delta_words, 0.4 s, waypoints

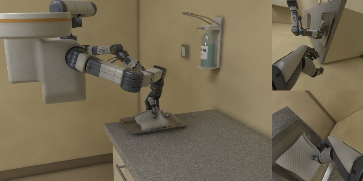R 77 492 1368, 15 93 -32, -40 36 85, 14, tips 18 27 127, 21 58 126, 4 54 124, -10 40 106, -28 61 109. L 21 362 1644, 66 74 12, -18 0 98, 41, tips 15 -19 124, 21 -75 125, 4 -75 126, -12 -75 122, -27 -77 109. Camera 532, 0 26 97, 100 1 0

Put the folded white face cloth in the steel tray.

R down 1 near 1 tipaway 0 open 18t495476498i500491497m500497500r500497498l500500500 L right 0 close 1t500501500i500499500l500500500
